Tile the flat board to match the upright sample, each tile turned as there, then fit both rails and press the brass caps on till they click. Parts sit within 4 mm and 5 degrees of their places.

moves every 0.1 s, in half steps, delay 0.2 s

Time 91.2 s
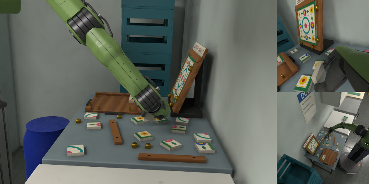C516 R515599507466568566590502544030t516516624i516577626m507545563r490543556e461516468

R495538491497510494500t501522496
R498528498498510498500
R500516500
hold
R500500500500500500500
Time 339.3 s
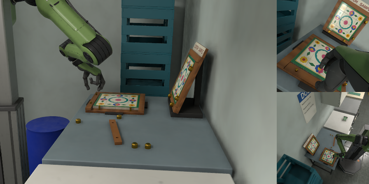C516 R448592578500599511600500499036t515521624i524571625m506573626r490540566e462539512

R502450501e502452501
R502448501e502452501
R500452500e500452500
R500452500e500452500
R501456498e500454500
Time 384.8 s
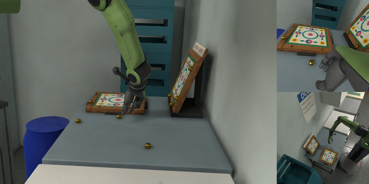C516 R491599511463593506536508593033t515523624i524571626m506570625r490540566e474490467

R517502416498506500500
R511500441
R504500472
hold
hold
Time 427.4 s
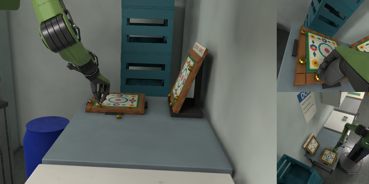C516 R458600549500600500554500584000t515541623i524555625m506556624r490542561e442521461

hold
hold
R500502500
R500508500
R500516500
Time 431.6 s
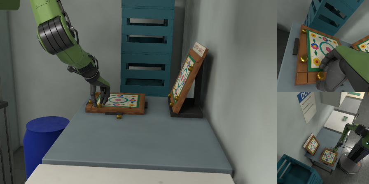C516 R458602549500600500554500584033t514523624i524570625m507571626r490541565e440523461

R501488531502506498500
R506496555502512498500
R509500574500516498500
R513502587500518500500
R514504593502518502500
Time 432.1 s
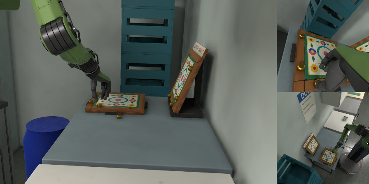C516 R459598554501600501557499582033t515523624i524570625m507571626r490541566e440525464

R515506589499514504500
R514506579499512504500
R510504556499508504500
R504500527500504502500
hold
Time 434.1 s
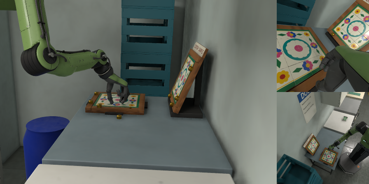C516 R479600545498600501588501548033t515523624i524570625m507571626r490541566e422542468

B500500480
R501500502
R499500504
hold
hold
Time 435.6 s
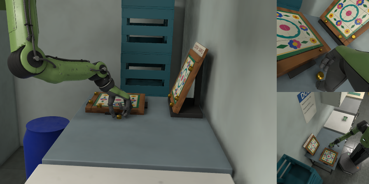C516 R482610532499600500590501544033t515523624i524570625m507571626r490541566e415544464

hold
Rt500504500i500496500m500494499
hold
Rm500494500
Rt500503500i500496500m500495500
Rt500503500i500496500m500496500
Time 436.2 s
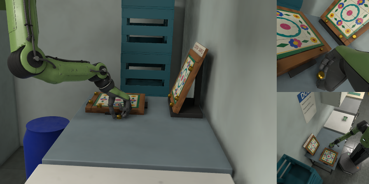C516 R482610532499600500590500544025t515526624i524567625m507566625r490541566e415544465

Rt500503500i500496500m500495500
Rt500503500i500496500m500495500
Rt500503500i500496500m500495500
Rt500499500i500496500m500500499
Ri500496500m500501499
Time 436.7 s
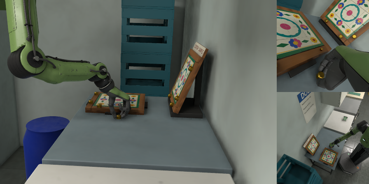C516 R482610532500600500590500544016t515529624i524562625m507560626r490541566e415544464

Rt500504499i499500500m500497499
Rt501510498i499499499m499494499r500500499
Rr500500497
Rt501509498i500497499
R500498500t501509498i500496499m500495498r500500497
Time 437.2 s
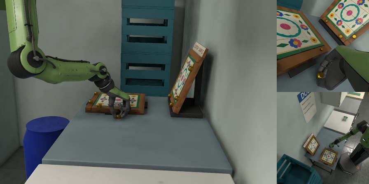C516 R482610532500600500590500544014t515530624i523560625m506558625r490541565e415544464

R500494500r500500497
R500486500500502500500t500509498i499496499
R500474500r500501497
R500466500499502498500
R500460500
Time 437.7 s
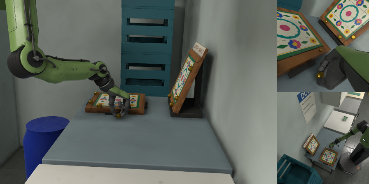C516 R482608531499600500590500544014t515530624i524560625m506558626r490541560e415544464

R507464509499500498500r500501497
R515474525499500498500
R529482544499498498500
R541486557
R546488562498496499500
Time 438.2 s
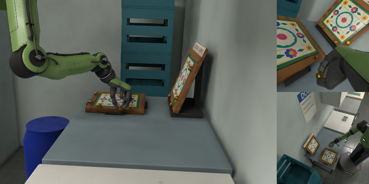C516 R484600534501600500590499543014t515530624i524560625m506558626r490542556e417543463

R543494559
R533498543
R516498521500498500500
hold
hold
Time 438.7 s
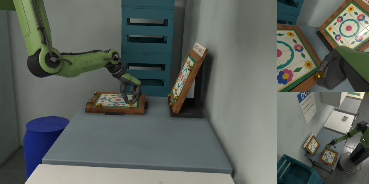C516 R494598548502600498589499545014t515530624i524560625m506558626r490543556e424546479

hold
Rt499508498r500501500
hold
R500502500
hold
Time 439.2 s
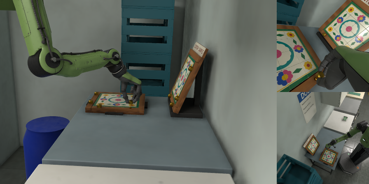C516 R494598548502600498589499546014t515530624i524560625m506558626r490543556e424546480

hold
hold
R501504498502506501500
R503510497504510505500
R503512497
R500510500
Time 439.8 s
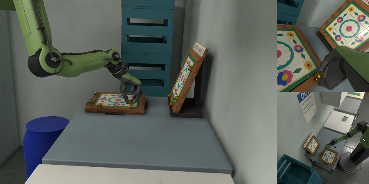C516 R494599548502600499589499545014t514530624i524560625m506558626r490543556e424546480

R500506500
R500504500
hold
Rm500494497
hold
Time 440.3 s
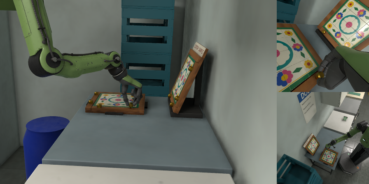C516 R494601547500600500591500542014t514530624i524560625m506558626r490543556e424546480

hold
R498500501
R498502501500498500500
R498504501
R498506501t500510497
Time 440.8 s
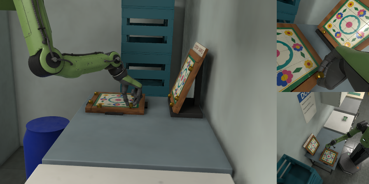C516 R494601547500600500591500542014t514530624i524560625m506558625r490543556e424546480

R500506500
R500508500
R500508500m500493497
R500508500
Rt500511497
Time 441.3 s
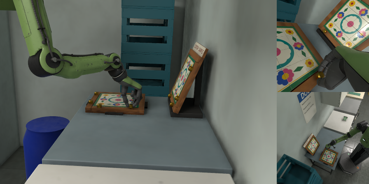C516 R494603547500600500590500543014t514530624i524560625m506558625r490543556e424547481

Rm499493497
Ri499496499
hold
Rt501512497
hold
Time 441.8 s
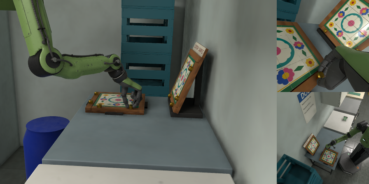C516 R494604547500600500590500543014t514530624i523560625m506558625r490543556e424547481

Rt500509498m500494498
Rt500503499i500499499m500498499
Rt500499500i500501500m500501500
Rt500498500i500502500m500502500
Rt500497500i500504500m500503500
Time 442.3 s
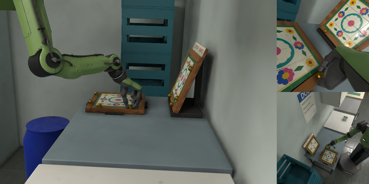C516 R494604547500600500590500543015t514529624i523560625m506558625r490543556e424547481

Rt500496500i500504500m500504500
Rt500498500i500504500m500504500
Rt500501500m500505500r500498504
R498500501500498500500r500499505
R496496501i500501500r500499505
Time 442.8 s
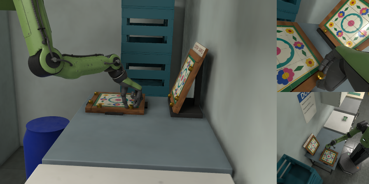C516 R494604547500600500590500543024t514525624i523565625m506563625r490543556e424547481

R494490500r500499505
R496482499r500499504
R498480499500502500500r500499504
R500486500
R500492500
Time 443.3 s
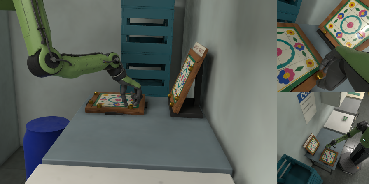C516 R493601547500600500590500543024t514527624i523566625m506566625r490541564e424547480

hold
hold
hold
Rt501505500i500495500m500495500
hold
Rt500505500i500495500m500495500
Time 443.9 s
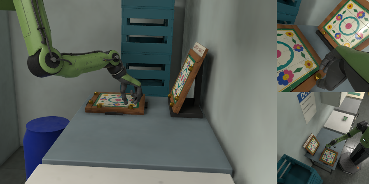C516 R493600547500600500590500543024t515527624i523566625m506566625r490541566e424546480

Rt500504500i500495500m500494500
Rt500504500i500495500m500495500
Rt500504500i500495500m500494500
Rt500505500i500495500m500494500
Rt500505500i500495500m500494500
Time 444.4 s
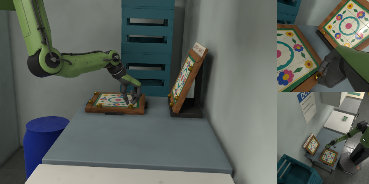C516 R493600547500600500590500543008t515535624i524558625m506557626r490541566e424546480

Rt500505500i500495500
Rt500505500i500496500
R500502500t500504499i500497499m500497499
R500506500t501509497i499495498m499495498r500500498
R501508502t500507497m499496498r500500497
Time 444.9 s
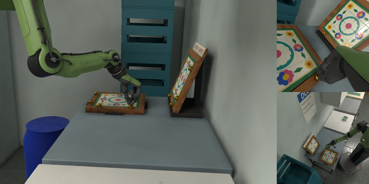C516 R493600547500600500590500543000t515541625i524552626m507551626r490541566e424546480

R501508502t500504499i499498500m500498499
R500510500r500500497
R498512499500498500500t500504499i499498499
R498514499
R498516499t501508497i499496498m500496499
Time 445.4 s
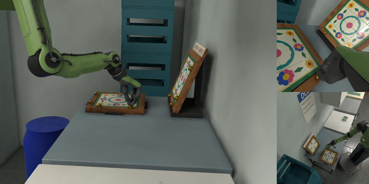C516 R494601547500600500590500543000t515541625i523550626m506549625r490541562e424546480

R498516499
R498516499
R498512499
R498506499r500501499
R498500499501502502500
R498494499m499497499
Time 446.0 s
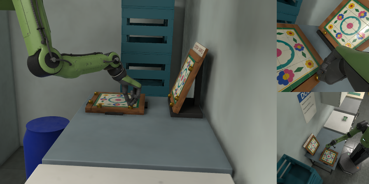C516 R494601548501600500590499544000t515540624i523550625m507548624r490541561e424546480

R498492499500502500500m499499499
Rt500509497m499498498
Rt501511497i499496499m499497498r500500499
R500500500t501511496i499495498r500500498
Rt501512496m500495498
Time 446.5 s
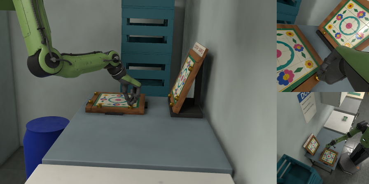C516 R493600547500600500590500543000t515543624i524550626m506549625r490542560e424546480

Rt501511496m500496498r500501498
Rt501511496i498494498m500495497
Rt501506497i499499499m500500498r500500501
Rt500494500i501509501m500510500r500499505
R500500500t500484500i501515501m500515501
Rt499484501i500514500m500516501r500499506
Ri499510500r500499504
Rt500495500i499504499
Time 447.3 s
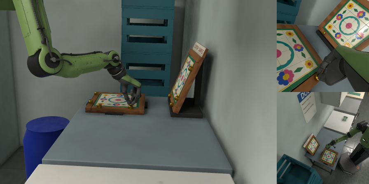C516 R493600547500600500590500543004t516538624i524558626m506558625r490541562e424546480

Rm500501500
Rt500499500
hold
hold
R501506502
R501514502500498500500
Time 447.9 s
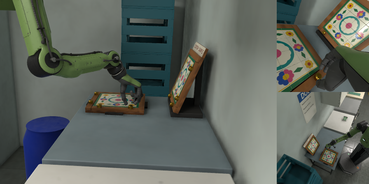C516 R493600547500600500590500543026t515526624i524567625m506567625r490540566e424546480

R498520501
R498520501
R500514500
hold
R500502500
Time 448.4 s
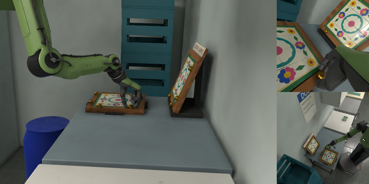C516 R493604547500600500590500544026t515526624i524567625m506567625r490540566e423547481

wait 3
Rt500505500i500496500m500495500
hold
Rt500505500i500496500m500495500
Rt500500499i500501500m500499500
Rt500504499i500499500m500499499r500500499
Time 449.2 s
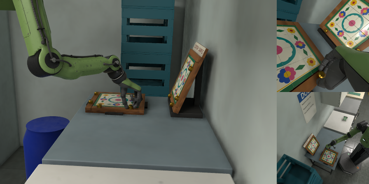C516 R493604547500600500590500544018t515530624i524564625m506563625r490540566e423547481

Rt500505499m500498499r500500497
R500498500t500503500m500499500
R500494500t500503500m500499500r500500497
R500494500t500503499i500498499m500498499r500501498
R500494500t500504499m500497499r500501498
R500494500t501505499i500498500
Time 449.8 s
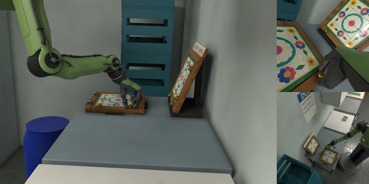C516 R493604547500600500590500543016t515531624i524563625m506562625r490541562e423547481

Rr500500499
hold
Rt500505499i499498500r500500499
Ri499497499m500497499
Rt500502500i500498500m500499500
Rt501500500i501500500m500501500
Rt500499500i500502500m500502500r500500501
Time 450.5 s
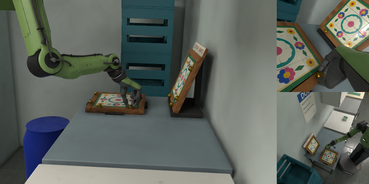C516 R493603547500600500590500543015t515532625i524562626m506561625r490541560e423547480

Rt500497500i500504500m500503500
Rt500496500i500505500m500504500
Rt500493500i500507500m500507500r500500501
Rt500486500i500514500m500515500r500499503
Rt500479500i500520500m500521501r500499504
Rt500481500i500518500m500519501r500499504
Rm500512500
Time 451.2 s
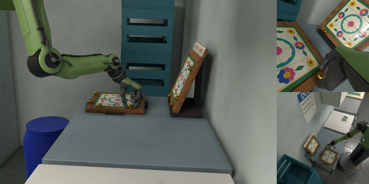C516 R493603547500600500590500543032t515524625i524571626m506570625r490541562e424547480

hold
hold
R498498501498500501500t500499500
R500492500
R501482502
